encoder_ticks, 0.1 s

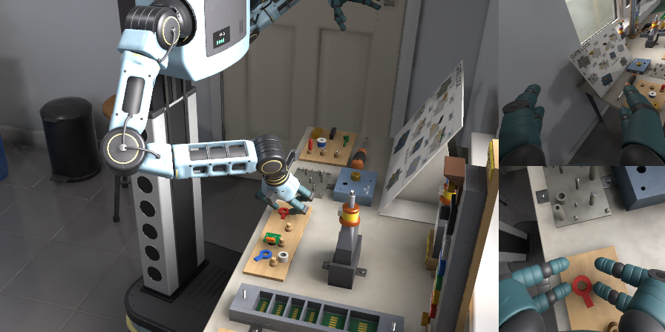R joints 5 45 -35 113 -120 70 -142, 356 -130 14, 2 47 -88, 100 -4 0, 29, tips 19 -22 109, 19 23 109, -19 22 109, -19 -22 109. L joints -35 25 81 116 112 -88 15, 286 498 323, 84 -40 -36, -52 -78 -35, 112, tips 19 66 131, 19 -66 131, -19 -66 131, -19 66 131. Torso joints 705. Base. Camera 854 -1223 834, -42 75 -51, 88 48 0
2101,2556,1652,3334,684,2843,437,29,19,-22,109,19,23,109,-19,22,109,-19,-22,109,1646,2335,2973,3373,3323,1043,2221,112,19,66,131,19,-66,131,-19,-66,131,-19,66,131,705,0,0,2048

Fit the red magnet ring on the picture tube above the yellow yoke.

2101,2556,1652,3334,684,2843,438,19,19,-17,109,19,18,109,-19,17,109,-19,-17,109,1646,2335,2973,3373,3323,1043,2221,112,19,66,131,19,-66,131,-19,-66,131,-19,66,131,705,0,0,2048
